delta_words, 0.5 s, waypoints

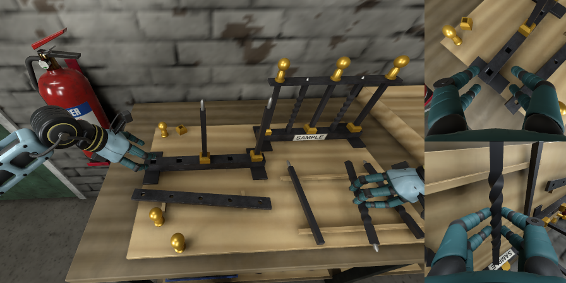R 399 477 251, -52 84 15, -84 -53 9, 11, tips 19 -12 130, 19 15 131, -19 14 131, -19 -13 130. L -203 426 356, 42 82 38, 68 0 -74, 51, tips 19 34 131, 19 -34 131, -19 -34 131, -19 34 131. Base. Head -3 46. Camera 547, 0 72 69, 100 0 0

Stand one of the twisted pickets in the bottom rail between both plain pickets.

R left 70 up 39 near 1 tipnear 5 cw 20 tipleft 37 close 11t500525486i500463475m500462474r500535476 L left 1 close 1t500500500i500500500m500499500r500500500 B500500500
